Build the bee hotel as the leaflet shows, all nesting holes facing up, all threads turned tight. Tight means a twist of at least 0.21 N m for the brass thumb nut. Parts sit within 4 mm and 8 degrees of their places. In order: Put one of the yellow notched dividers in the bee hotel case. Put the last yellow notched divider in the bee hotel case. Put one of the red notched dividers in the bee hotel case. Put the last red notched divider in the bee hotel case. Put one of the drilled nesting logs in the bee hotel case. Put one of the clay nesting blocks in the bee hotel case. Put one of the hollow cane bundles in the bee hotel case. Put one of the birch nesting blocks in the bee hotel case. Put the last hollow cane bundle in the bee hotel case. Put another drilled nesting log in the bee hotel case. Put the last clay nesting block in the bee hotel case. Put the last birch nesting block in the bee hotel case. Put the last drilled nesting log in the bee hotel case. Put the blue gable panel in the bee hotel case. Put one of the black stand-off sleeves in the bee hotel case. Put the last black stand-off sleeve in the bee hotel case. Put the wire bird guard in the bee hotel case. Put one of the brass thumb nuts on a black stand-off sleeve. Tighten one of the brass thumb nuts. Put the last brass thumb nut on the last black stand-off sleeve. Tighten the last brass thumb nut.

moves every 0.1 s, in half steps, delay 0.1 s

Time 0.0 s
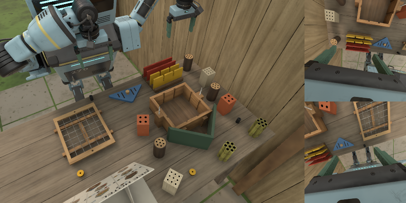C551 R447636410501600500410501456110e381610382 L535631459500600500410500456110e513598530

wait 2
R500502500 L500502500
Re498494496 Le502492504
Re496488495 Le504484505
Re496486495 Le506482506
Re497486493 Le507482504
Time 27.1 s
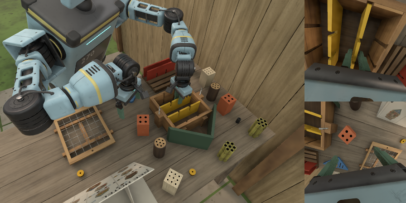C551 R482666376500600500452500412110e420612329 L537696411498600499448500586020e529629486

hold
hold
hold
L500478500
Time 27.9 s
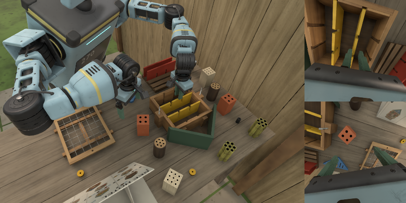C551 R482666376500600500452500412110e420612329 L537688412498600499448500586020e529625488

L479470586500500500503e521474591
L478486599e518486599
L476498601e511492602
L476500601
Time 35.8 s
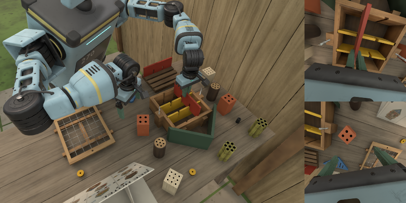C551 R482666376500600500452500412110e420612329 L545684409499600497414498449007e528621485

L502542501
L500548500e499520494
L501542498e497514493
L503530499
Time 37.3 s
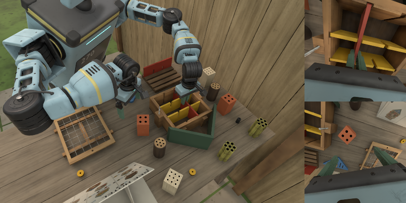C551 R482666376500600500452500412110e420612329 L545697409498600499414498449008e527628483

hold
L498500499
hold
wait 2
L500478500
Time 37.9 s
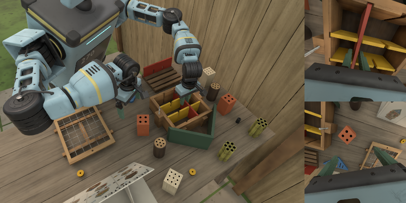C551 R482666376500600500452500412110e420612329 L545697409498600499414498449020e527628483

L500454500500502500500
L500442504500510500500
L498448511500520500500
L493456522500528500500
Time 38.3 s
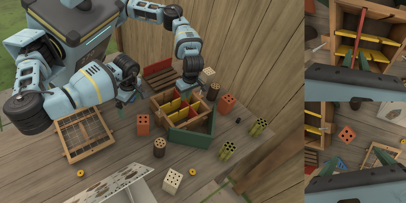C551 R482666376500600500452500412110e420612329 L545687409498600499411498453020e528624484

L487468532502534501500e511474535
L483480546503536499500
L479490555501536498503
L478494562500536500500
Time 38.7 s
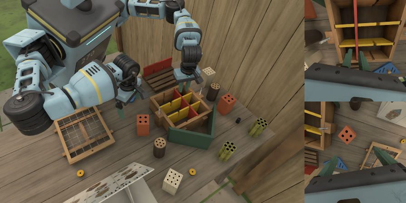C551 R482666376500600500452500412110e420612329 L542681416498600500403498474020e530618492

L477498566499536502500
L476500568502536501500
L476502568502536501500
L476502565500536500500e503494566
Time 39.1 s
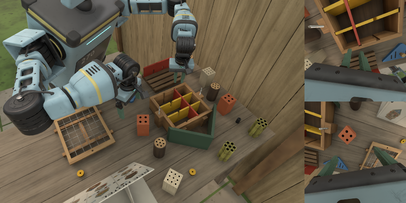C551 R482666376500600500452500412110e420612329 L537680430499600499400499502023e533618507

L476500565500536500500
L476500565502536501500
L477502566502536501500
L477500566502536501500
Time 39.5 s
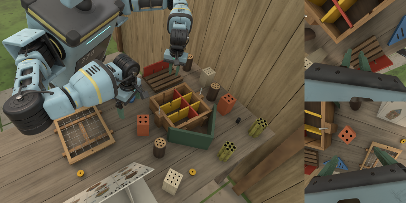C551 R482666376500600500452500412110e420612329 L531681446499600500405499533023e534617521

L474500567499536502500
L474500567499536502500
L476502565502536501503
L476502565502536501500e482498559
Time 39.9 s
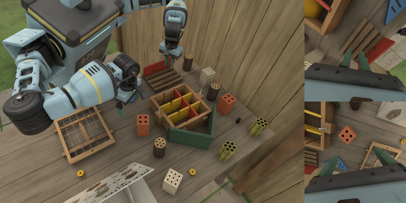C551 R482666376500600500452500412110e420612329 L526680461499600499418499557023e531618536

L476500565500536500500
L476498565500536500500
L477500563502534501500
L482500550502528501500
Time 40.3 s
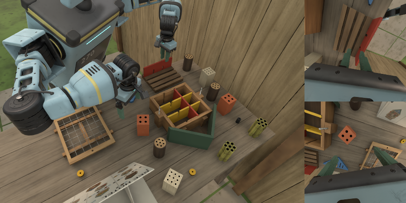C551 R482666376500600500452500412110e420612329 L520680475499600499437500578026e527619551

L488500537500520500500
L494500520500510500500
hold
hold
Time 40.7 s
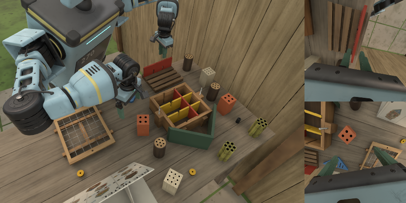C551 R482666376500600500452500412110e420612329 L518680482499600499447500585026e522620559

hold
hold
L490520494
L481540488498500499500
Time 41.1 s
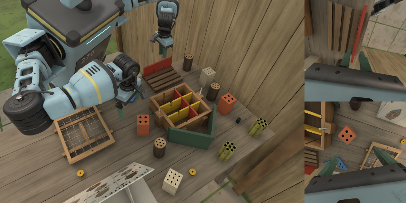C551 R482666376500600500452500412110e420612329 L518681482499600500447500585026e522620559

L485550490499500497500
L492548495
L497544498e505512496
L500538500e503508499
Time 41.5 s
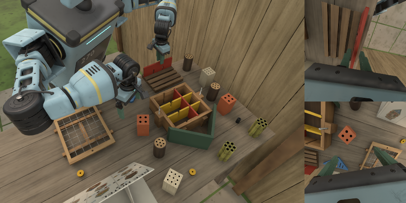C551 R482666376500600500452500412110e420612329 L515691480500600500447500585026e524624556

L500522500
hold
L500500500
L500500500500500500474
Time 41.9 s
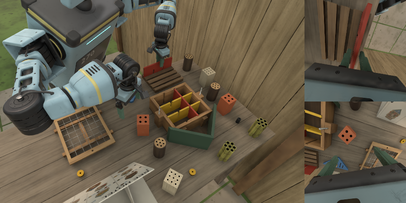C551 R482666376500600500452500412110e420612329 L515696480500600500447500585026e525626556

hold
hold
hold
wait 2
L500474500
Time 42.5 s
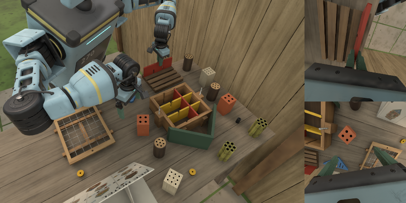C551 R482666376500600500452500412110e420612329 L515696480500600500447500585007e525626556

L500448500
L500436500
L499434502
L500432500
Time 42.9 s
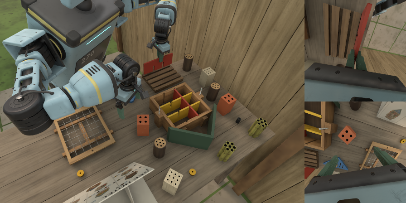C551 R482666376500600500452500412110e420612329 L515686480500600499447500585007e524622557

L501434498500498500500
L501444491500486500500e503468492
L503458481499476502500
L506474464499468502500
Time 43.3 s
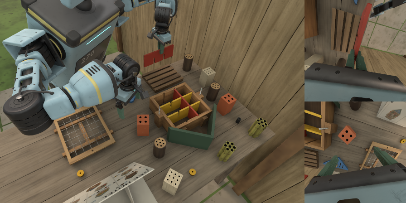C551 R482666376500600500452500412110e420612329 L515674480500600499446501584007e523616557

L510486450499466502500
L512496439499464502500
L513502435499464502500
L512504432498464499500
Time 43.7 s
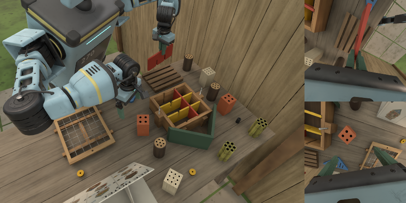C551 R482666376500600500452500412110e420612329 L517669470498600499424500565007e527613546

L512502432498464499500e517490435
L512504432497466501500e513488435
L512504432497466501500
L512504432497464501500
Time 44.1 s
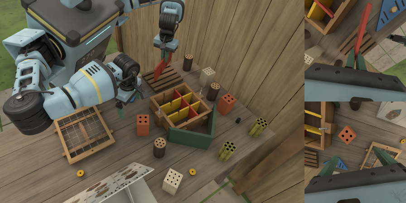C551 R482666376500600500452500412110e420612329 L520670455498600498410500543007e531611532

L512504432497464501500
L512504432497464501500
L513502430497464501500
L512502432498466499500e497494434
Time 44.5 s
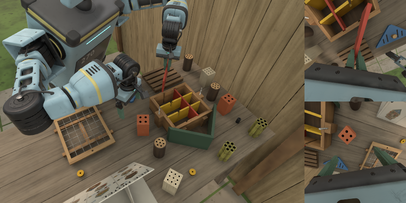C551 R482666376500600500452500412110e420612329 L522671439498600496401499516007e533611518

L512504432498466499500e495496437
L514504433497464501500e492496438
L514504433497464501500e490502437
L512502432497464498500e487502438
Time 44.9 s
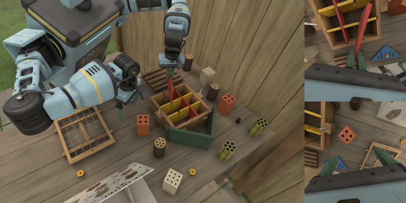C551 R482666376500600500452500412110e420612329 L525672424499600495401498489007e532610503

L512504432497466498500e485506434
L514504433498466499500e481504436
L512504436497466501500
L510502447498472499500
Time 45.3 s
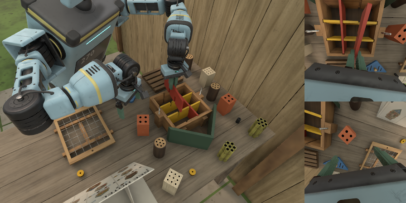C551 R482666376500600500452500412110e420612329 L528673409501600495407498463007e528611489

L507502462498480499500
L506500480498490499500
hold
L500500500
